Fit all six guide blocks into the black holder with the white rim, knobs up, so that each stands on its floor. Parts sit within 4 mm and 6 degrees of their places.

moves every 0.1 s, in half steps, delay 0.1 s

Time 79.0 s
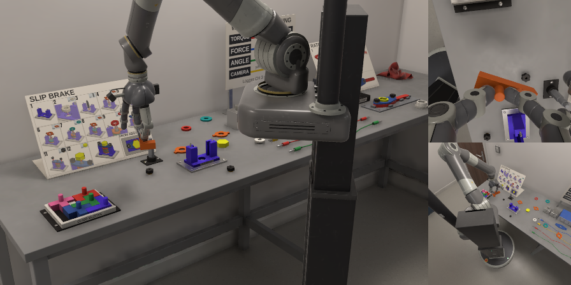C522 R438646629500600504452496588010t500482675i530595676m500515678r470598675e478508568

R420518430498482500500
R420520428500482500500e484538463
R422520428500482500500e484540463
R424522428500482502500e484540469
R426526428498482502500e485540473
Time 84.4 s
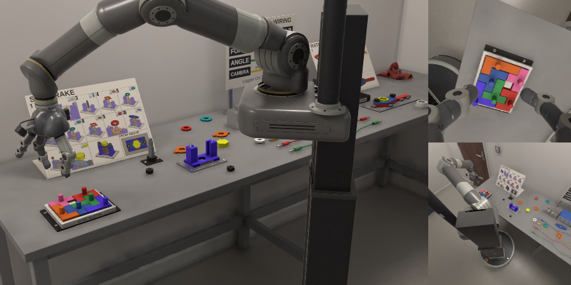C522 R386649577500600504420497560059t500458676i530624657m500540678r470623659e469533548

hold
hold
Rr500503497
hold
hold
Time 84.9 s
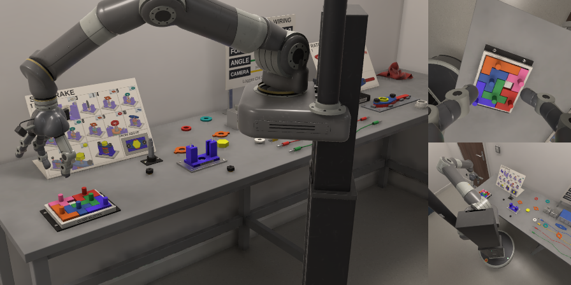C522 R386649577500600504420497560059t500458676i530625657m500540678r470623659e469533548

hold
hold
hold
hold
hold
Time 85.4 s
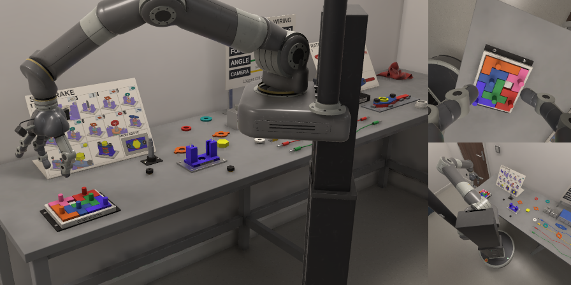C522 R386649577500600504420497560059t500458676i530625657m500540678r470623659e469533548

done
